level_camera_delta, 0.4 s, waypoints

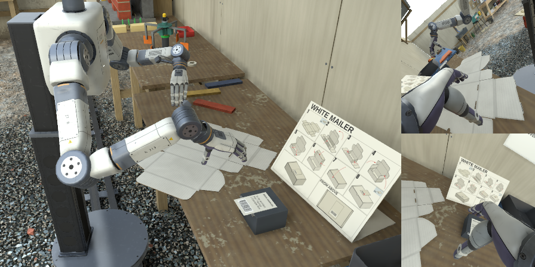R 74 679 978, 6 97 25, 97 -11 23, 96, tips 15 -12 123, 21 106 124, 4 106 125, -13 107 122, -28 104 102. L -105 749 1517, 0 97 -23, 3 23 97, 96, tips 15 12 123, 21 -106 124, 4 -106 125, -13 -107 122, -28 -104 102. Base. Camera 883, 0 52 86, 100 -1 0

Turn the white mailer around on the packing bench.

R559554641492472486500 L500500500500500500500 B500500500
